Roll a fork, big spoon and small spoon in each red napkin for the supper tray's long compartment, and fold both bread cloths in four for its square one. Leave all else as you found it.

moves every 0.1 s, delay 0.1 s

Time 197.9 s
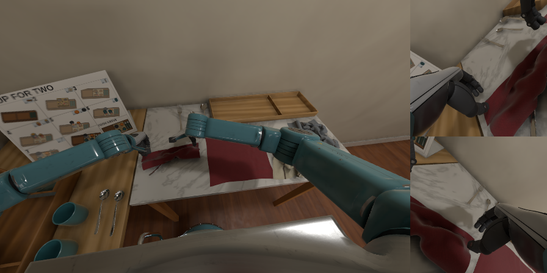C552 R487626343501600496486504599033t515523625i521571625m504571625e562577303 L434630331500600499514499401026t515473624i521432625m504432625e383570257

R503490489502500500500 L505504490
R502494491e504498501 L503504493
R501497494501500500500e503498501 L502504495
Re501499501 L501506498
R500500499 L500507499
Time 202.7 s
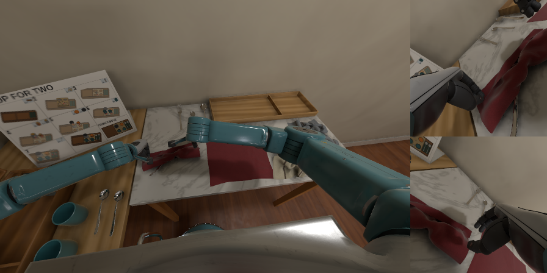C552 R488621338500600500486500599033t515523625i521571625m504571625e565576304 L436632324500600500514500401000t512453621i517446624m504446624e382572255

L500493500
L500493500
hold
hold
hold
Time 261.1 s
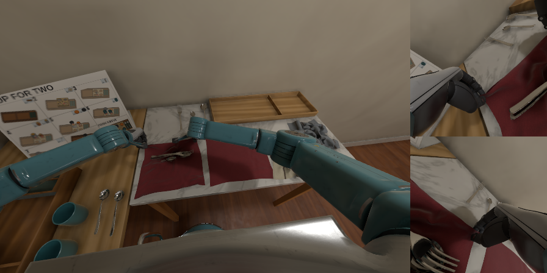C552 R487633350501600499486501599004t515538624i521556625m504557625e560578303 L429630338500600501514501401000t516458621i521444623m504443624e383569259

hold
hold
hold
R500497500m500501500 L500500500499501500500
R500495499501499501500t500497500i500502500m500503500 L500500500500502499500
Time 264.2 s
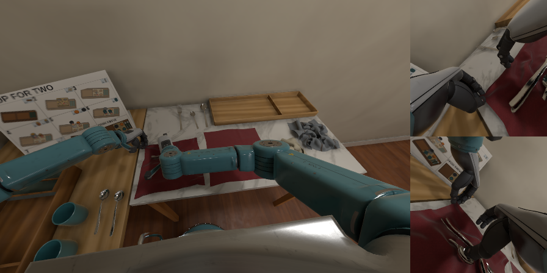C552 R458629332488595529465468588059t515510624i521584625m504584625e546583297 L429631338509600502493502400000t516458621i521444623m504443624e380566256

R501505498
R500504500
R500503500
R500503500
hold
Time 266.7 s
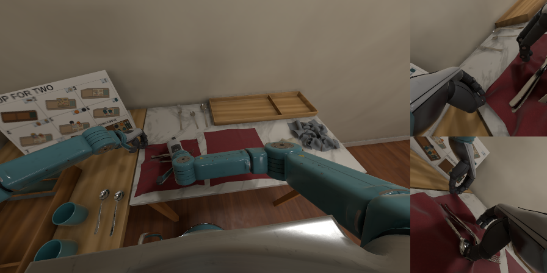C552 R468631328488595529465468588060t515509624i521584625m504584625e555585297 L429631338509600502493503400000t516458621i521444623m504443624e380566256

R504501499t499499501
hold
hold
hold
hold
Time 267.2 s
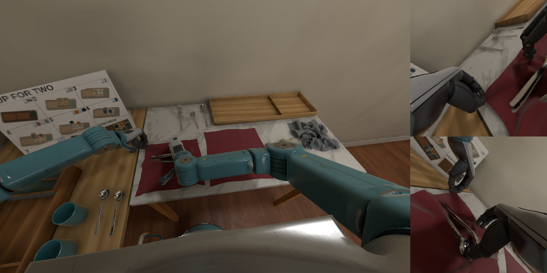C552 R469631328488595529465469588059t515510625i521584625m504584625e557586297 L429631338509600502493502400000t516458621i521444623m504443624e380566256

Rt500497500
hold
hold
hold
hold
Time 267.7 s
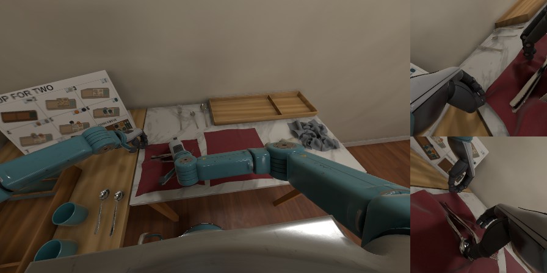C552 R469631328488595529465469588059t515510625i521584625m504584625e557586297 L429631338509600502493503400000t516458621i521444623m504443624e380566256

Rt500496499
R501501500
R503501500
R505501499
R506501499
R506501500
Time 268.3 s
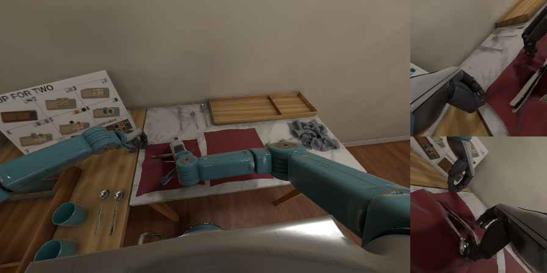C552 R470631328488595529465469588061t515508624i521584625m504584625e558586297 L429631338509600502493502400000t516458621i521444623m504443624e380566256

R507501500
R507501500t499498501
R507501500
R508502500
R508502500t499498500
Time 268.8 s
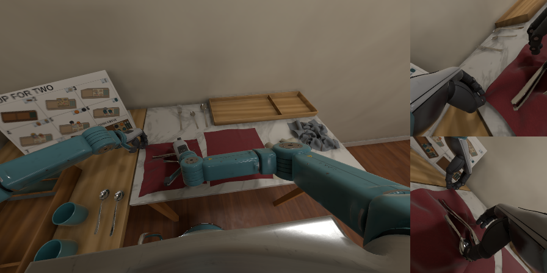C552 R474631328488595529465468588061t516509625i521584625m504584625e561586297 L429631338509600502493503400000t516458621i521444623m504443624e380566256

R507502500
R507500500t500501500
R507499499t500502500
R507499499
R506500500
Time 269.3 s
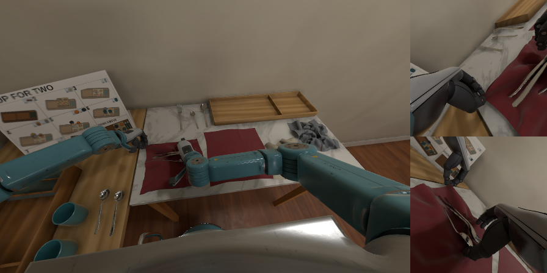C552 R478632327488595529465468588061t515508625i521584625m504584625e565586296 L429631338509600502493502400000t516458621i521444623m504443624e380566256

R506500501e505496502
R504500500
R503500500
hold
R501500500
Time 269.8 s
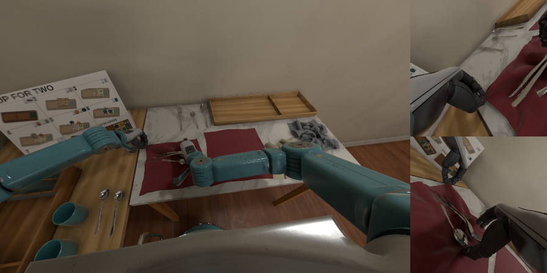C552 R480632327488595529465468588060t515509625i521584625m504584625e568585297 L429631338509600502493503400000t516458621i521444623m504443624e380566256

hold
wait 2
R500498500499500500500t500501500i500498500
R500495500t500506500i500495500m500498500
R499491501498501500500t500501500i500499500m500499500
R498489501497502500500t500508499i500495500m500496500
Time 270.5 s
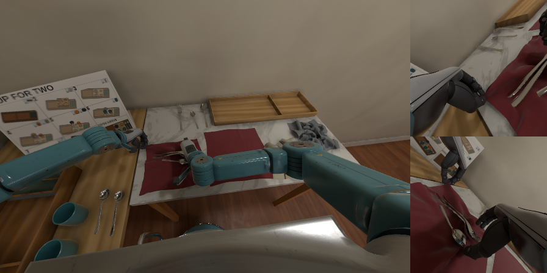C552 R481631327488595528465469588056t515512625i521581625m504583625e568585297 L429631338509600502493502400000t516458621i521444623m504443624e380566256

R497488500496503500500t500501500i500499500m500498500
R495488499495504501500t500505500i500496500m500498500
R493491498494505501500t500512498i500491499m500495499
R491494498494505500500t500504500i500496500m500495500
R490497498494506500500
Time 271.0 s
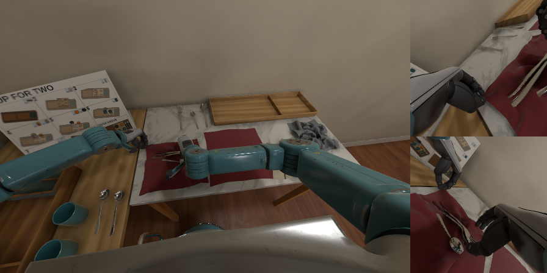C552 R478625326489598519472478594039t515522624i521573625m504577625e563584298 L429631338509600502493502400000t516458621i521444623m504443624e380566256

R490497497494506500500t500502500i500498500m500499500
R490498497494506500500t500500501i500499500m500499500
R489498497495506500500t500501500
R489499497494507500500t500509498i500494499m500496499e482499500
R489500497494507500500t500504500i500496501m500496501e482498500
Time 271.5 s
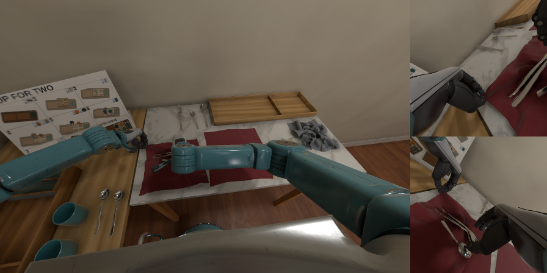C552 R473624325491599511482488598038t515521624i521573625m504576625e556584298 L429631338509600502493502400000t516458621i521444623m504443624e380566256

R489501497494508500500t500503500m500496500
R489502497494508499500t500501501i500497501m500496501
R489502497494508499500m500495500
R490502498495507499500t500502500i500497499m500495500e482495500
R493502498497505499500t500502499i500496499m500499499e488492503
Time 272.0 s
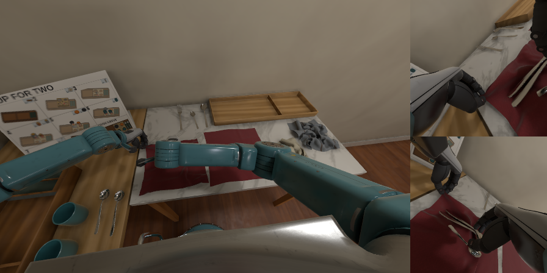C552 R467625323493600501496499600026t515527624i521567626m504569625e546584296 L429631338509600502493502400000t516458621i521444623m504443624e380566256

R497501499498503499500t500509498i500493498m500498499e493493504
R499501499499502500500t500501500i500499500m500499500
Rt500507499i500497499m500497500
Rt501512497i500493498m500494499
Rt500497501i500503501m500500501
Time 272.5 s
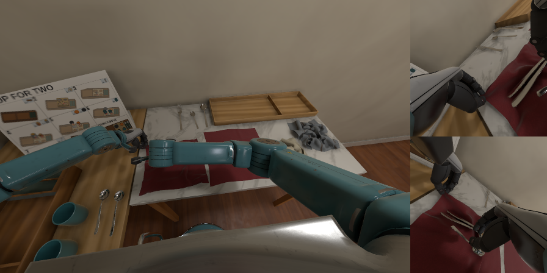C552 R466625322494600499501501600015t515533623i521562624m504565625e542582297 L429631338509600502493502400000t516458621i521444623m504443624e380566256

Rt499492502i500506502m500502501
R501500500e501496503
R502500499498500499500t500494501i500504500m500502500e501494505
R504499498497499499500t500496500i500503500m500502500
R506500496495499498500t500498500i500501500m500501500
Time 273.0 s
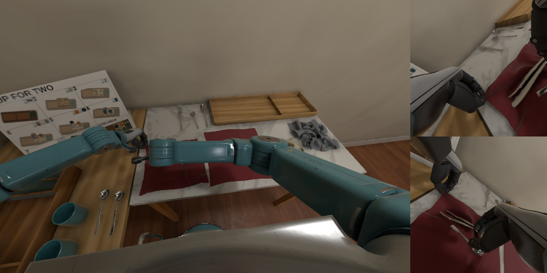C552 R466625322494600497501503600023t515528625i521566625m504566625e542580298 L429631338509600502493503400000t516458621i521444623m504443624e380566256

R508500495494500498500t500496500i500504500m500504500
R508500494493500498500t500498500i500502500m500502500
R508500494493500497500t500494500i500506500m500506500
R509501494493500497500t500498500i500502500m500502500
R508501494493500497500t500494500i500506500m500506500
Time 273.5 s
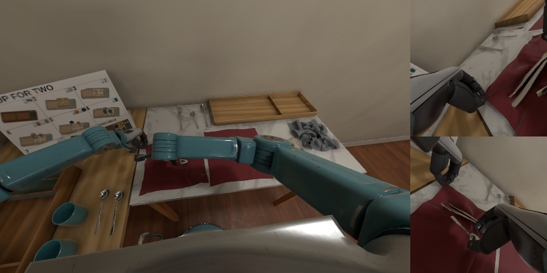C552 R470625319499599486500514599034t515523624i521571625m504571625e544580299 L429631338509600502493502400000t516458621i521444623m504443624e380566256

R507502494493500497500t500498500i500501500m500501500
R505503494493499497500t500494500i500506500m500506500
R504505494494499498500t500498500i500501500m500501500
R504506495496500498500t500495500i500505500m500505500
R503507497497500498500i500503500
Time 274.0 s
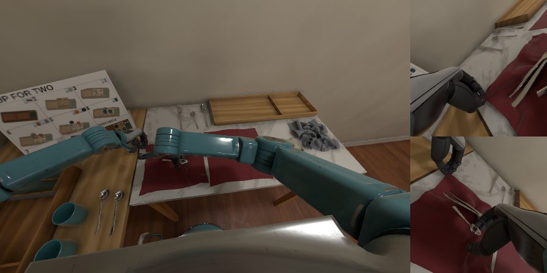C552 R474627315503597474501526597044t515518624i521576626m504576626e545581299 L429631338509600502493502400000t516458621i521444623m504443624e380566256

R501506498
R500505499
R500505500
R500505501
R500504500
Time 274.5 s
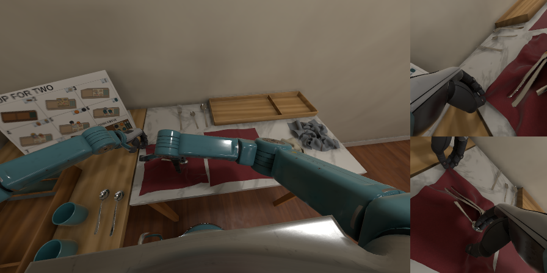C552 R474630314505596473501527596050t514515624i521579625m504579626e545582298 L429631338509600502493502400000t516458621i521444623m504443624e380566256

R500504500
hold
R500503500
Ri500503500
hold
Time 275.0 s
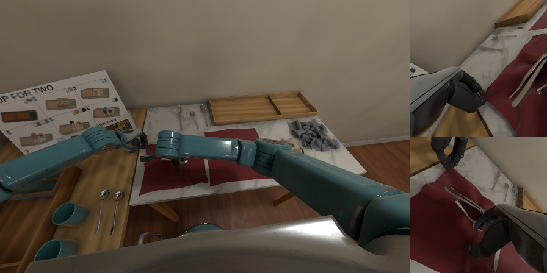C552 R474630314504596473501527596049t514515624i521577625m504579625e545582298 L429631338509600502493503400000t516458621i521444623m504443624e380566256

Ri500504500
hold
hold
Ri501504501
hold
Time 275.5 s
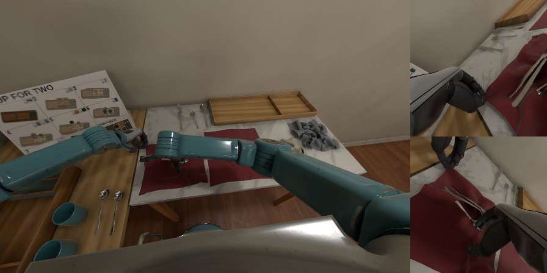C552 R474630314504596473501527596050t514515624i521579625m504579625e545582298 L429631338509600502493503400000t516458621i521444623m504443624e380566256

hold
Ri500501500
Ri500499500
hold
hold
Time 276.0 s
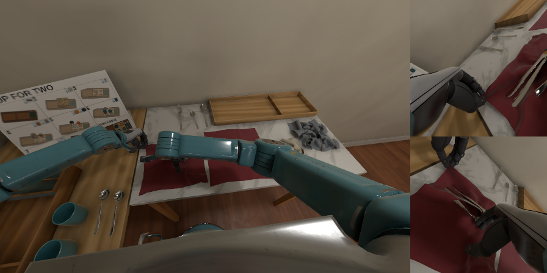C552 R474631314504596473501527596051t515515624i521581626m504579625e545582297 L429631338509600502493502400000t516458621i521444623m504443624e380566256

hold
hold
Ri499499499
hold
hold
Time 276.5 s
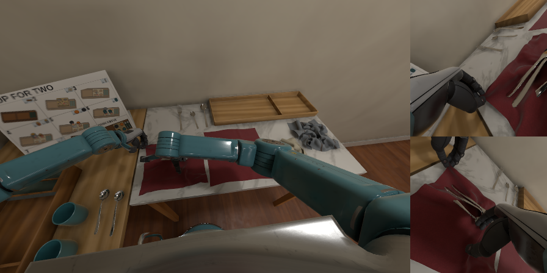C552 R474631314504596473501527596050t515514624i521579625m504579625e545582297 L429631338509600502493502400000t516458621i521444623m504443624e380566256

hold
hold
R501499500
R502499500
R503499500
R504500499
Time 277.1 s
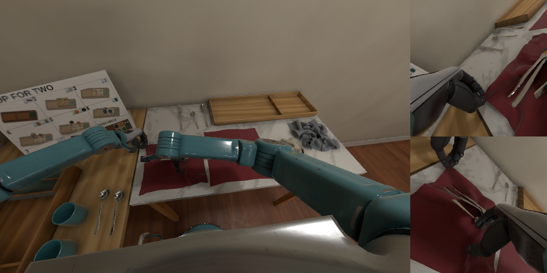C552 R475631314505596473501527596050t515514624i521579625m504579625e546583298 L429631338509600502493502400000t516458621i521444623m504443624e380566256

R505500499
R506500500
R506500500
R506500500
R506500500
